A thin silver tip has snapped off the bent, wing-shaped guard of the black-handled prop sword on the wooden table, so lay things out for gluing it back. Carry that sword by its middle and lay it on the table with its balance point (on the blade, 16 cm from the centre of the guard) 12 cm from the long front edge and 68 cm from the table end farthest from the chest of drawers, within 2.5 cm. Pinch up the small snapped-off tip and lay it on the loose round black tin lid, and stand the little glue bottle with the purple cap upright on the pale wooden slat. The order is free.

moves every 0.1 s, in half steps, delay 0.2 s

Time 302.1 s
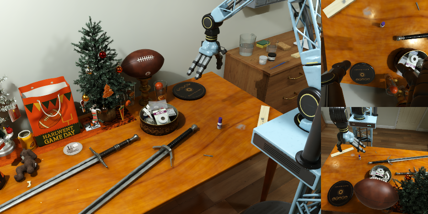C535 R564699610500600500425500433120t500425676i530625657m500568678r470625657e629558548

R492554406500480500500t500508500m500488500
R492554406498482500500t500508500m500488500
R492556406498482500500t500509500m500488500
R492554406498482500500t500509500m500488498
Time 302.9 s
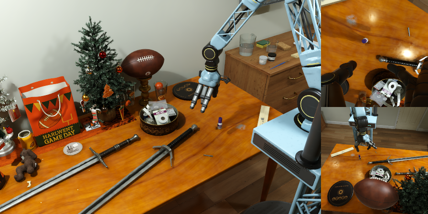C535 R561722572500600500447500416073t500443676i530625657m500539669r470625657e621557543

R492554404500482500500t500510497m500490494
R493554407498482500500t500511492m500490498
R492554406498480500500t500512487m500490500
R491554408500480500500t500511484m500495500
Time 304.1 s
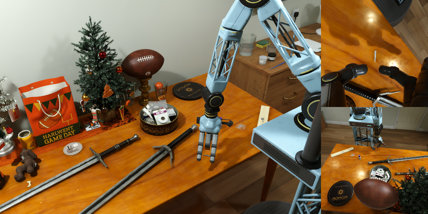C535 R556750525500600500476500403025t500473658i530625657m500520660r470625657e585568525

Rt500502498i500498502m500495498r500498502
R500500500t500502500i500499500m500501500r500499500
R502508500t500502499m500498499
R502524502t500502501i500501498m500503501r500501498
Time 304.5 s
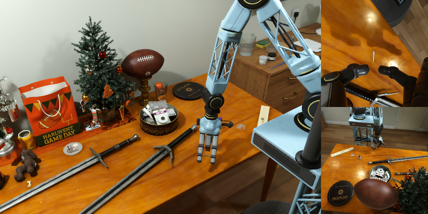C535 R556750525500600500477500403019t500476657i530624658m500518659r470624658e585569525

R502544502i500505496r500505496
R502560502i500505496m500502501r500505496
R501564504
R502556502i500503497r500503497
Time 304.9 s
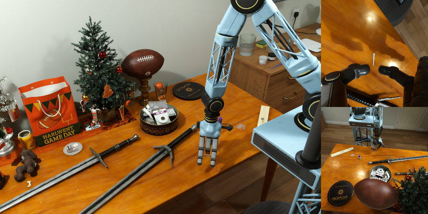C535 R557758525501600500477500403020t500477658i530622660m500520660r470622660e577575524

R502540500
R500526500
R500518502
R500516500
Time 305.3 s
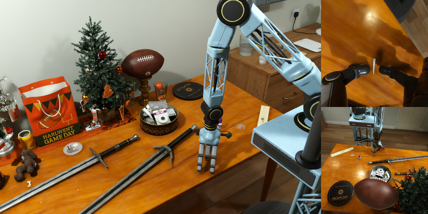C535 R557767525501600500477500403020t500477658i530624657m500521660r470624657e568583522

R500512498
R502508500
R502508500
hold
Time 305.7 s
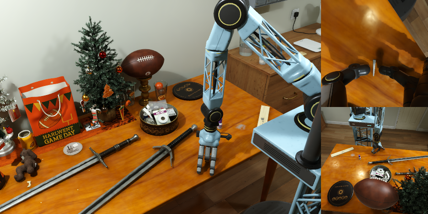C535 R557769526500600500477500403020t500478657i530625657m500521659r470625657e566584521

hold
R502504500t500499501m500500502
R502500500t500501501
Rt500504501m500496501
Rm500496500
Rt500505500m500495500
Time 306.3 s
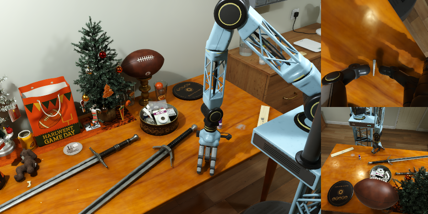C535 R557768525500600500477500403019t500478658i530625657m500520660r470625657e567584522

Rt500504500m500495500
Rm500496500
Rt500503500m500496500
Rt500503500m500496500
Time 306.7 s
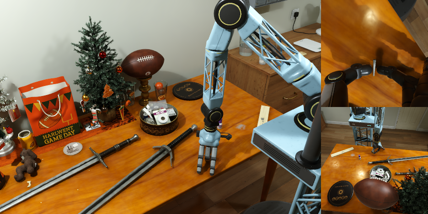C535 R557768526500600500477500403008t500483658i530625657m500514660r470625657e566584522

Rt500504500m500496500
Rt500504500m500496500
Rt500504500m500496500
Rt500499500m500500501
Rt500500499i500497503m500497498r500497503
Ri500493506r500493506
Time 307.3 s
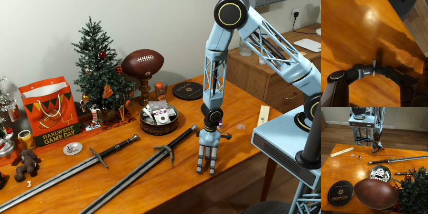C535 R557768526500600500477500403000t500487658i530625657m500510660r470625657e566584522

R500500500t500502499
R500494500i500493506m500497499r500493506
R502486500500500500500i500493506r500493506
R502482500i500493505r500493505
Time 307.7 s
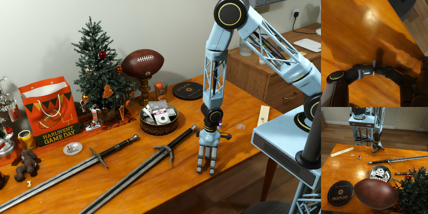C535 R557768525500600500477500403000t500486657i530620661m500509659r470620661e567584522

R500478500i500498501r500498502
R499470504
R500460508i500497502r500498501
R499456512i500495504r500498501
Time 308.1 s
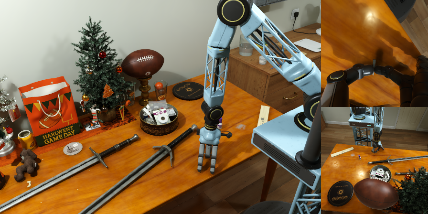C535 R557764525500600500477500403000t500486658i530613666m500509659r470614666e571580523

R499462512
R498478508i500497502r500497502
R501492504i500501499r500496502
hold
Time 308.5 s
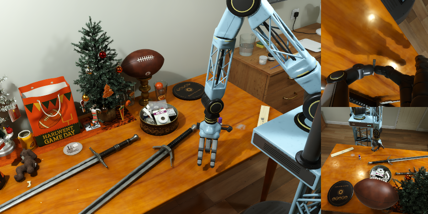C535 R556756528500600500477500403000t500486658i530610669m500509659r470612667e580574527

R500500500i500500499r500497501
R500498502
R499492516m500498499r500501500
R499484535t500501500i500501499r500503499
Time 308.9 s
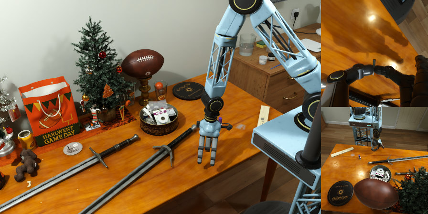C535 R556756528500600500477500403000t500486658i530610668m500509659r470608669e580573527

R495478560i500503498m500499500r500504498
R493476582i500504498r500504497e551492566
R493478601i500504498r500504497e552498573
R493484609i500503498e551504576
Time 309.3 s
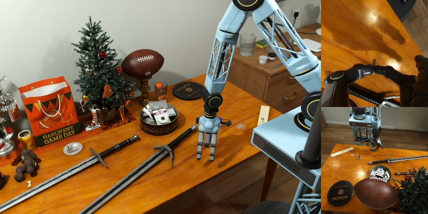C535 R556753537500600500477500403000t500487658i530611667m500509660r470611668e588572537

R492490613i500502498r500503498e547512578
R490496614i500502498e544518573
R492498613r500502498e538522570
R492498613i500502499r500502499e537524565
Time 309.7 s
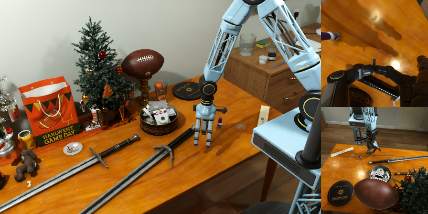C535 R554749562500600500477500403000t500487658i530615665m500509660r470615665e598574553

R492500613e534526562
R492502613e531530558
R490500612e529532555
R490500612r500501499e527534553
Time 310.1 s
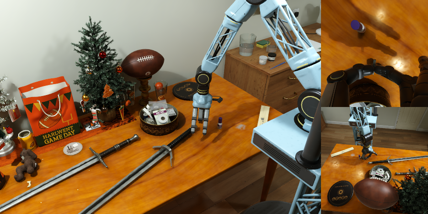C535 R552749582500600500477500403000t500487658i530617663m500509660r470617663e605579566

R492500613e526536553
R490500612e524538550
R490500612r500499500e521540547
R492500613r500499500e517544547
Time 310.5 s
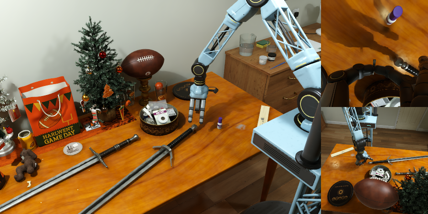C535 R550749605500600500477500403000t500487658i530617663m500509660r470618663e611587578

R492500613i500501500
R492500613
R490502612r500501500
R490504612i500501499
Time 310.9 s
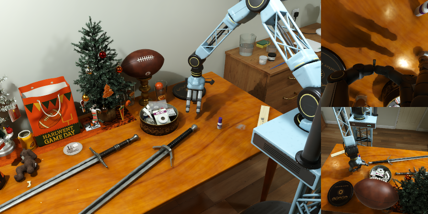C535 R548749629500600499477500403000t500487658i530618663m500509660r470617663e614597587

R491508610i500502498
R491512610
R491524607i500499500
R491536598
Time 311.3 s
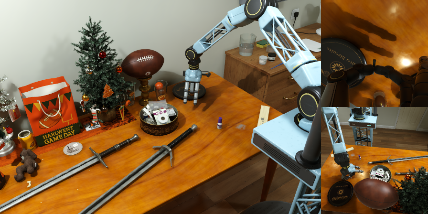C535 R546750652500600499477499403000t500487658i530619662m500509660r470618663e615610596

R494546574502500500500
R496548548
R497540524
R498528510
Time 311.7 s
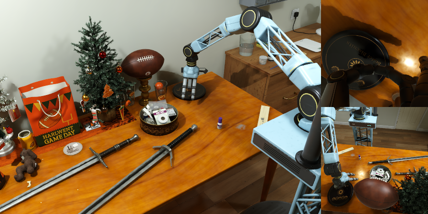C535 R545758670500600499477499403000t500487658i530617663m500509660r470617663e613627603

R498520502
R498516500
R500512498
hold
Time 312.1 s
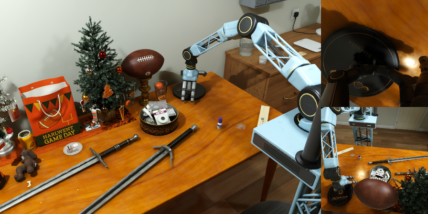C535 R544763672500600500477500403000t500487658i530617663m500509660r470617663e612631604

hold
Rm500498499
Rm500499499
Rm500499500
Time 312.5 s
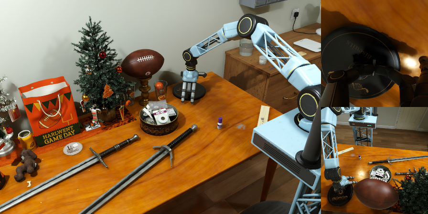C535 R544764672500600500477500403000t500486658i530617663m500509660r470617663e612631604

Rt500499500m500501500
hold
Rt500498500m500502500
Rt500498500m500502500
Rt500496500m500504500
Rt500494500i500502498m500507500r500502498
Ri500505496r500505496
Ri500506496r500506495
Rr500505496
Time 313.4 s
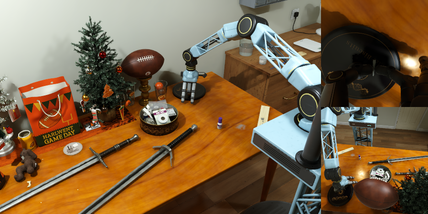C535 R544765672500600500477500403011t500481658i530619661m500516660r470619662e612631604

Ri500503498r500502498
R500498500t500501500r500502498
R500490500i500501499
R500478500t500501500r500503497
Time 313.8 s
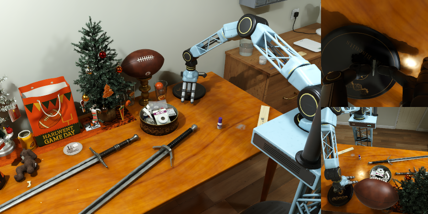C535 R544765672500600500477500403014t500480658i530624658m500517660r470622659e612631604

R500460500
R500448500
R500448500
R500460500i500502498
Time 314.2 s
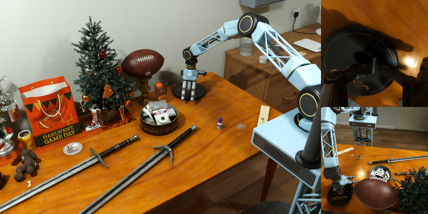C535 R544759672500600500477500403014t500481657i530623658m500517660r470622659e613626602

R500478502
R500492500
hold
hold
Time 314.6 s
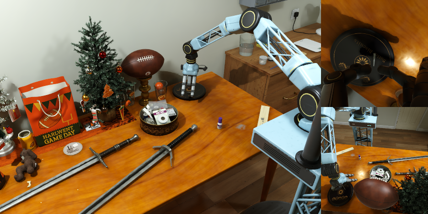C535 R544752672500600500477500403014t500481657i530623659m500517660r470622659e614623602

Rt500497503i500501499m500503503r500502498
Rt500482515i500494505m500518514r500495504
Rt500457522i500485511m500545521r500486510
Rt500439517i500477515m500560516r500478514
Rt500443506i500480511m500555505r500481511
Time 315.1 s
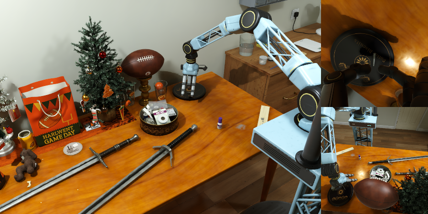C535 R544752672500600500477500403030t500473665i530619662m500526669r470618663e614623602

Rt500464499i500490505
Rt500482496m500515496
Rt500491497i500495501m500505498r500495501
hold
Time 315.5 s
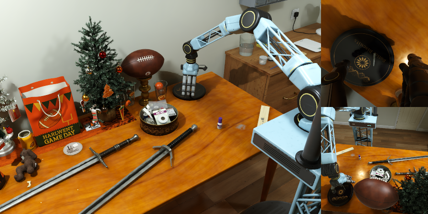C535 R544752672500600500477500403151t500413678i530595677m500587679r470595677e614623602

R504498491500502500500t500500499i500492501m500497500r500492501
R509496475500506500500t500505499i500492500m500493500r500492500
R518492453500512500500t500509500i500491500m500490500r500490500
R527488430500520500500t500510500i500490500m500490500r500490500
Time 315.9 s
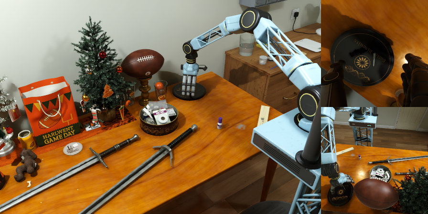C535 R545752671500600500476500403152t500409676i530588678m500588678r470588678e614621601

R533488411500524500500t500510500i500490500m500490500r500489500
R537486402500528500500t500509500i500489500m500490500r500489500
R540484398498528500500t500507500i500489500m500489500r500489500
R541484396498528500500t500506500i500489500m500489500r500489500
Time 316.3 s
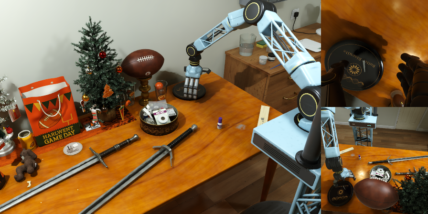C535 R552750653500600501460501408128t500422676i530574678m500573678r470573678e617605594

R541484396498528500500t500506500i500489500m500489500r500489500
R539486394498528500500t500507499i500489500m500489500r500489500
R541486396498530500500t500508499i500489500m500488500r500489500
R541486396498528500500t500509499i500489500m500488500r500489500
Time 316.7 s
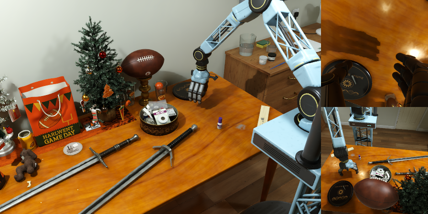C535 R560747632500600501442501419108t500429677i530561678m500560678r470560678e618589583

R541484396498528500500t500510500i500489500m500488500r500488500
R539484396496528499500t500510500i500488500m500489500r500488500
R541486396496530499500t500511500i500488500m500488500r500488500
R541486396498528500500t500511500i500488500m500488500r500488500
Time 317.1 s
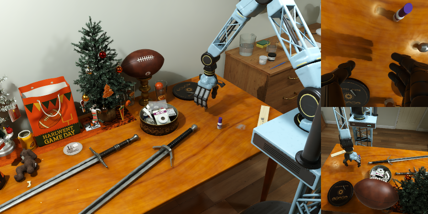C535 R567744613499600501428500430087t500438676i530550678m500548678r470549678e617577571

R540486400498526498500t500510500i500495500m500495500r500495500
R534486407498524498500t500510500i500495500m500495500r500495500
R528490426498522500500t500511500i500496500r500497500
R520492445498516500500t500512500
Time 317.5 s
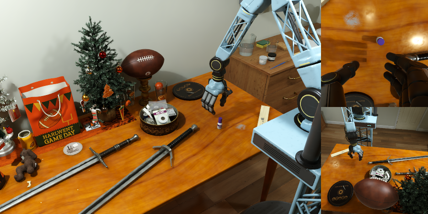C535 R576741592500600500416500446065t500449676i530538678m500537678r470538678e616568559

R513496466498510500500t500502500m500498500
Rt500507499i500495499m500495499r500495499
Rt500502500i500499500m500499500r500499500
R500500500t500502500
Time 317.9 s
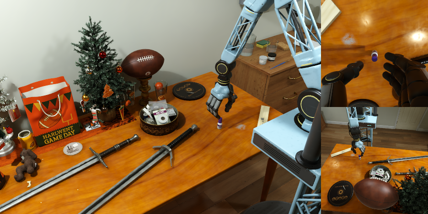C535 R579740582500600500411500455053t500458676i530535678m500535678r470535678e616565554

Rt500507498i500498499m500498499r500498499
R500508500t500503500i500501500m500501500r500501500
R500526500
R500548498
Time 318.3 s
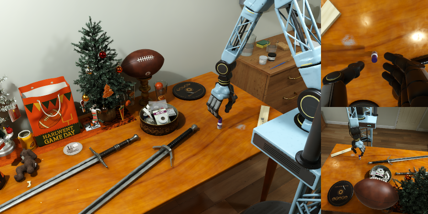C535 R579740582500600500411500455047t500463675i530532678m500533678r470533678e616565554

R500566498
R500568500i500501500m500501500
R500558500
R500544500
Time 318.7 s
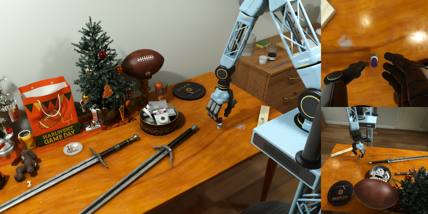C535 R580752582500600499411500455047t500463676i530534678m500534678r470534678e608573561

R500534500
R500522500
R500510498
hold
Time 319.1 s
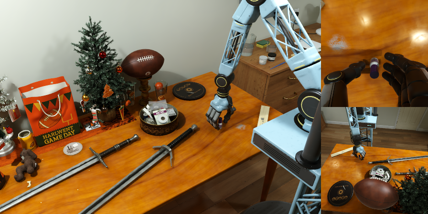C535 R579760582500600499411500455048t500463676i530534678m500534678r470534678e603579564

hold
Rt500503500i500496500m500497500r500496500
Rt500507500i500493500m500493500r500493500
Rt500510500i500490500m500490500r500490500
Rt500512500i500489500m500488500r500489500
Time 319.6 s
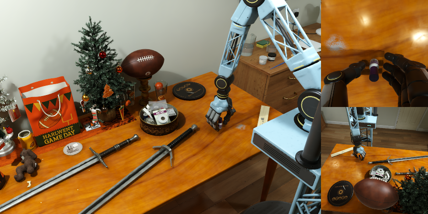C535 R579760582500600500411500455046t500464676i530533678m500533678r470533678e603579564

Rt500501500i500499500m500499500r500499500
Rt500504499i500497499m500498499r500498499
Rt500501500i500498500m500498500r500498500
Rt500505500i500495500m500495500r500495500
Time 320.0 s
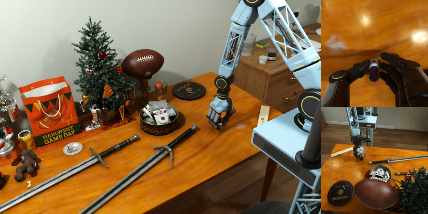C535 R579760582500600500411500455029t500473676i530525678m500525678r470524678e603579564

hold
Rt500504500i500497500m500496500r500497500
Rt500501499i500500499m500499499r500500499
Rt500504498i500499499m500497499r500499499
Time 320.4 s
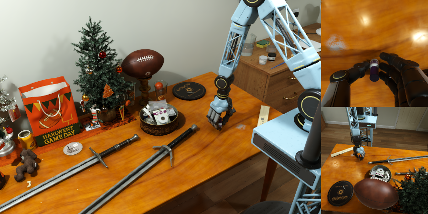C535 R579760582500600500411500455023t500476676i530521678m500522678r470520678e603579564

Rt500506497i500498499m500496498r500498499
Rt500506498
R500494500i500498500m500495499
R500482500
